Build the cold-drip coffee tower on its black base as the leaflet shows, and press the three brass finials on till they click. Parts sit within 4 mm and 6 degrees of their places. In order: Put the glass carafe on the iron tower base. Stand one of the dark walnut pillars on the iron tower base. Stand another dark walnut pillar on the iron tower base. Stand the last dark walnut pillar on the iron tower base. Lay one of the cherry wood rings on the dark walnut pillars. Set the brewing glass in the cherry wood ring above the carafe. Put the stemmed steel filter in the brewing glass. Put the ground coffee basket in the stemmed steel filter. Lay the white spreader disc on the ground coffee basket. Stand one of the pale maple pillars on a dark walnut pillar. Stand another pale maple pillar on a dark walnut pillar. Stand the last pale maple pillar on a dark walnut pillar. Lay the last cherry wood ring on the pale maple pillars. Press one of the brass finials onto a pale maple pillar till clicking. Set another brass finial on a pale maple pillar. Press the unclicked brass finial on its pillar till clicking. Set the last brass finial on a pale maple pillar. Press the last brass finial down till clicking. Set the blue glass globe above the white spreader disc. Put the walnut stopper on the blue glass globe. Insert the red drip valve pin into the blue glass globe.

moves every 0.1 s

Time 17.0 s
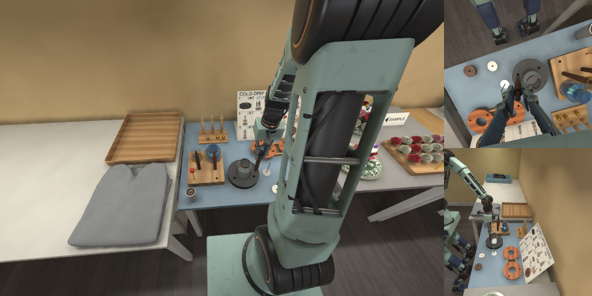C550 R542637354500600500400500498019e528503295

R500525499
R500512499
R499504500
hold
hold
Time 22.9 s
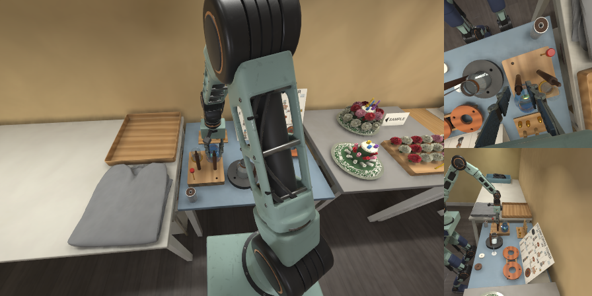C550 R491645365500600500400500497042e507512305

R499513500
R499506500
hold
hold
R500500500500500500472
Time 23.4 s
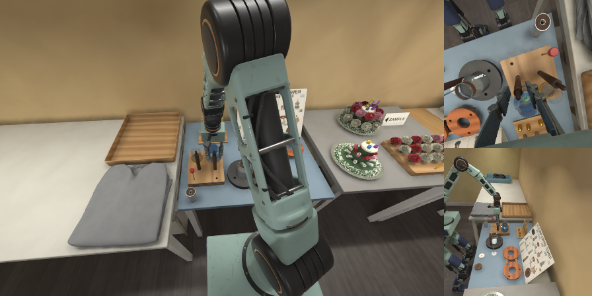C550 R491648365500600500400500497042e506514307

hold
hold
hold
hold
hold
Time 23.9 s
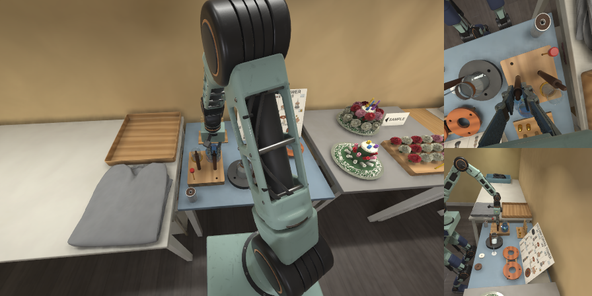C550 R491648365500600500400500497019e506514307

R500498500
R500491500500500500494
R501483500
R503473500
R506466501
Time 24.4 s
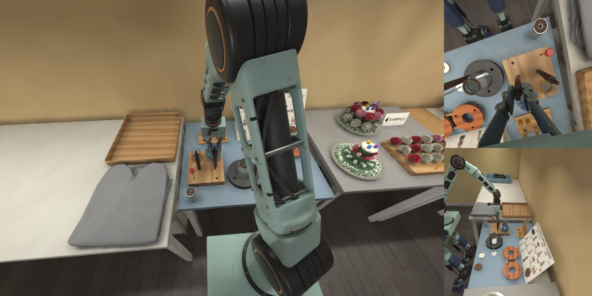C550 R492641365500600500400500497019e508511303

R517462505
R530461509
R542467512
R547475513
R549484514
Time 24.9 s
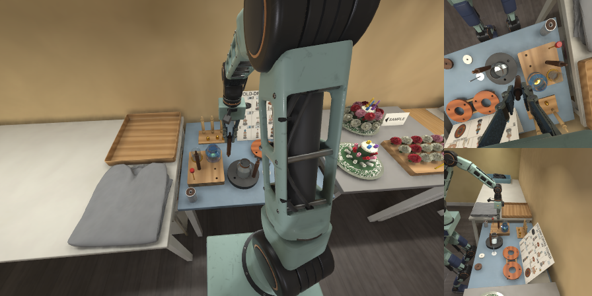C550 R511622370499600500400499497019e518505296

R549493513
R541510511
R529526509
R515539505
R505545502
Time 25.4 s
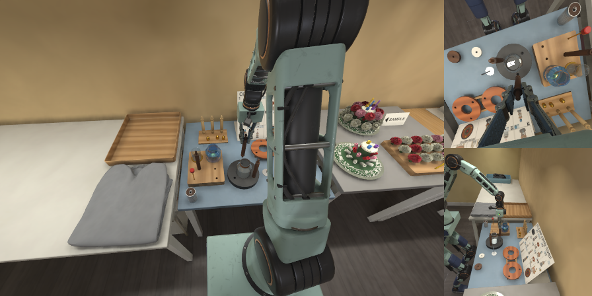C550 R527631375500600499400500497019e523509304

R501539500
R500527500
R500514499
hold
hold
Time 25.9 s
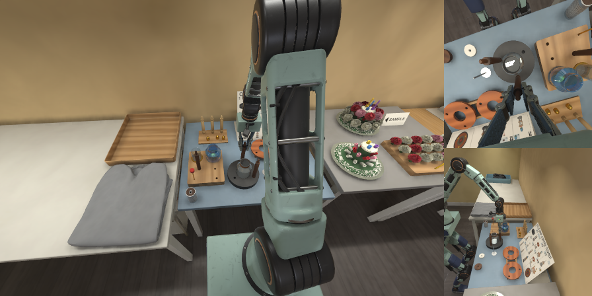C550 R528643375500600500400500497019e522513311

hold
hold
R500502501
R500504501
R500506501
R500506500
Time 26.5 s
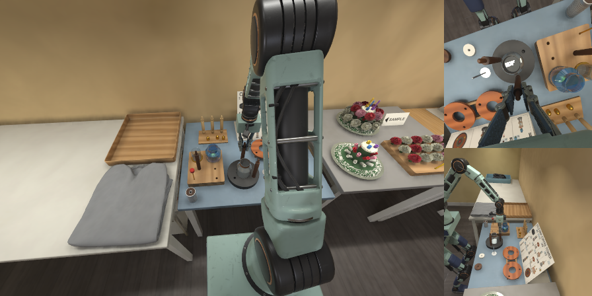C550 R528645375500600500400500497019e522514312

R500505500
R500505500
R499505500
R499505500
R500505500
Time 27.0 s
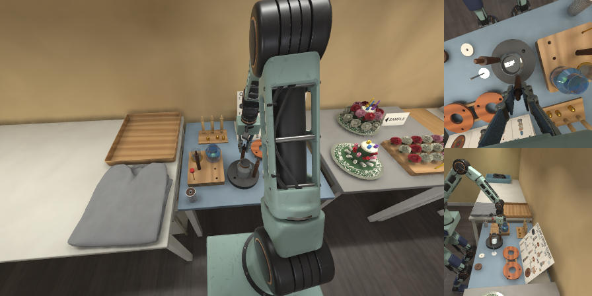C550 R528648375500600500400500497019e522515314

R500506500
R500506500
R500505500
hold
hold
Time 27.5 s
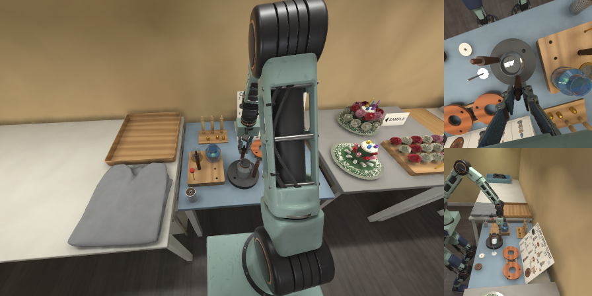C550 R528650375500600500400500497019e522516315

R500501500500501500523
hold
hold
hold
hold
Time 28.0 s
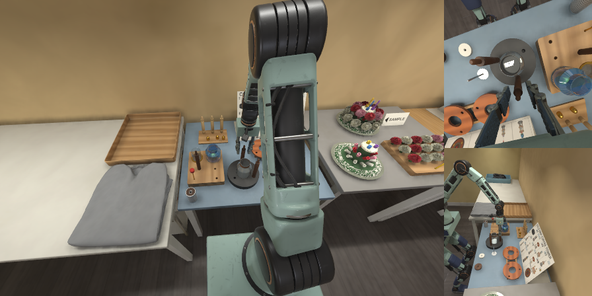C550 R528651375500600500400500498042e522516315

hold
R500498500
R500491500
R500481500
R500467500
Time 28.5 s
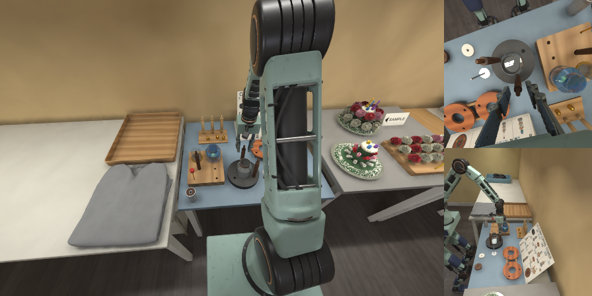C550 R528647375500600500400500498042e522515313

R499456500
R497451499
R493454498
R479463496
R463474494
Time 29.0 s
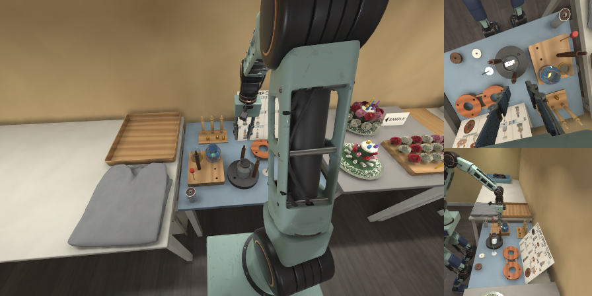C550 R521622374500600501400500498042e522506300

R451487492
R447496491
R446503491e479503497
R445507491
R445508491
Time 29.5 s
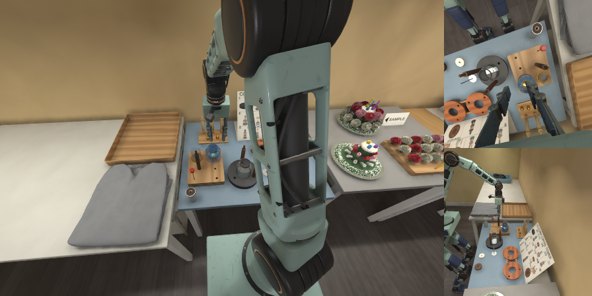C550 R493621369500600500400500498042e513506296

R448509490
R450512491
R454515492
R470518495
R484518497
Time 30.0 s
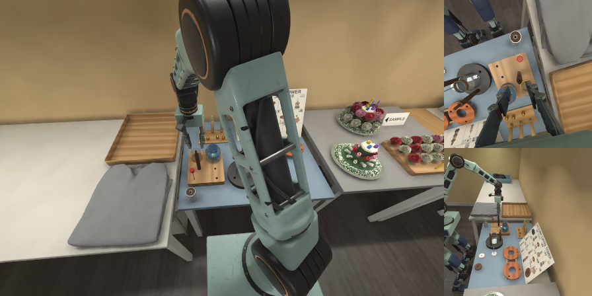C550 R470629365500600500400500498042e503510298

R494512499
R498504500
hold
hold
R501506500
R502513499
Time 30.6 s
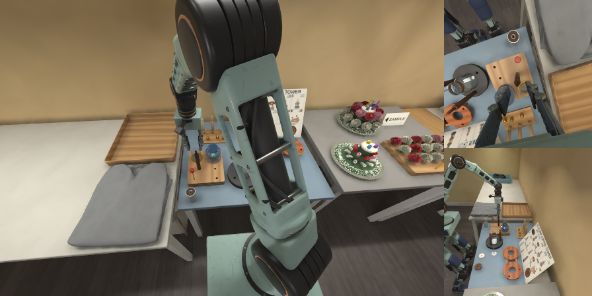C550 R469632365500600500400500498042e501512300

R502521499500499500500
R501524500
R500526500
R500525500
R500520500
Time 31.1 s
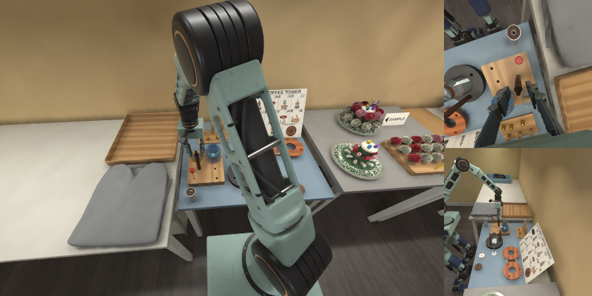C550 R470643365500600500400500497042e498516305

R500513500
hold
R500502500
R500500500
hold
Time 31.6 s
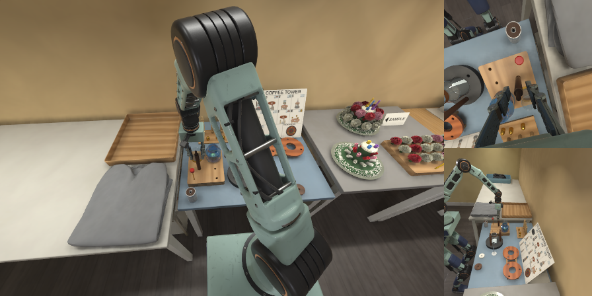C550 R470648365500600500400500497042e497518307

R500499500500500500472
hold
R500500500
hold
hold
